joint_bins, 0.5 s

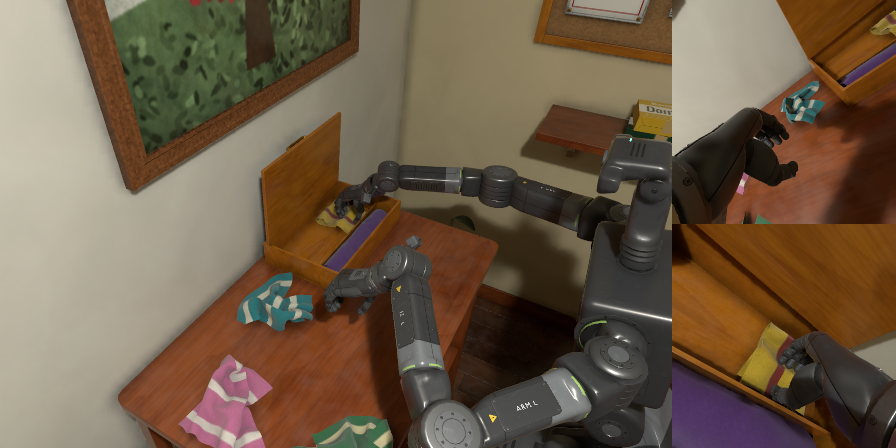R joints 94 19 -85 37 66 -49 27, 789 -225 24, 9 -1 -100, 100 -3 9, 35, tips 15 22 124, 21 72 125, 4 72 125, -13 73 122, -28 75 109. L joints 99 53 -72 111 61 -83 56, 559 221 162, 9 0 -100, -100 0 -9, 37, tips 15 -21 124, 21 -73 125, 4 -73 125, -13 -73 122, -27 -75 109. Torso joints 182. Camera 237 894 982, 37 -69 -62, -88 -47 0

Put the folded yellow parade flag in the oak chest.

128 128 128 128 128 128 128 50 128 134 128 128 122 128 128 123 128 128 120 128 128 121 128 128 128 128 128 128 128 128 97 128 128 128 128 128 128 128 128 128 128 128 128 128 128 128 128
